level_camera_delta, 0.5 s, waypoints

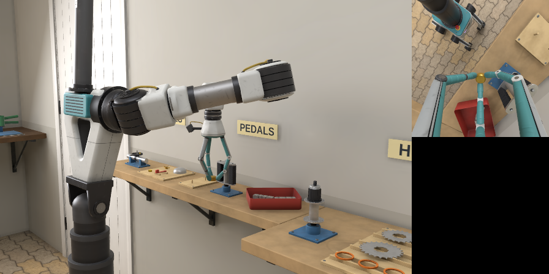R 24 388 1522, 0 100 0, 67 0 75, 20, tips 0 -16 198, 15 9 199, -14 8 199. Camera 469, 0 16 99, 100 0 0

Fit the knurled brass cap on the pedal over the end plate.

R542426567499450501486t500509497i488493495m512493495
